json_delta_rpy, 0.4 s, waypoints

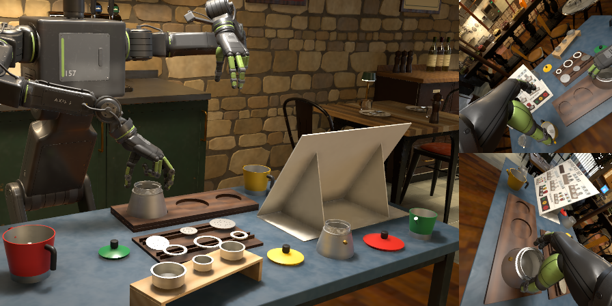R 501 -10 96, 2 -2 -100, 51 86 0, 86, tips 15 -4 124, 24 97 126, 6 97 126, -10 40 66, -21 39 60. L 462 267 349, -1 0 -100, -99 17 1, 96, tips 15 12 123, 24 -105 124, 6 -106 125, -10 -40 67, -21 -39 60. Base. Camera 1728 -745 567, -75 61 -26, 62 78 6

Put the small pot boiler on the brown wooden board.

{"right": {"position": {"x": -3.9, "y": -30.6, "z": 35.1}, "rotation": {"roll": 0.0, "pitch": 0.3, "yaw": -1.2}, "grip": 0.90, "thumb": {"thumb_x": 0.0, "thumb_y": -0.7, "thumb_z": 0.0}, "index": {"index_x": 0.0, "index_y": 0.8, "index_z": -0.1}, "middle": {"middle_x": 0.0, "middle_y": -0.2, "middle_z": 0.0}, "ring": {"ring_x": 0.0, "ring_y": -0.1, "ring_z": 0.0}, "little": {"little_x": 0.1, "little_y": 0.1, "little_z": -0.6}}, "left": {"position": {"x": 12.5, "y": 57.7, "z": -46.9}, "grip": 0.76, "thumb": {"thumb_x": 0.1, "thumb_y": -17.2, "thumb_z": 1.5}, "index": {"index_x": 0.0, "index_y": 15.0, "index_z": 1.0}, "middle": {"middle_x": 0.0, "middle_y": 17.1, "middle_z": 0.1}, "ring": {"ring_x": 0.0, "ring_y": -0.1, "ring_z": -0.3}, "little": {"little_x": -0.1, "little_y": 0.2, "little_z": 0.0}}}
